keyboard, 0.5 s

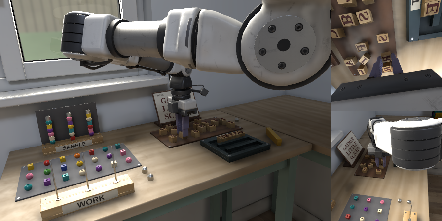R 41 306 790, 0 100 0, 50 0 -87, 25. Base. Camera 336, -2 27 96, 100 6 0

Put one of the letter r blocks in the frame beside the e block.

> d54 r28 s33 e2 x11
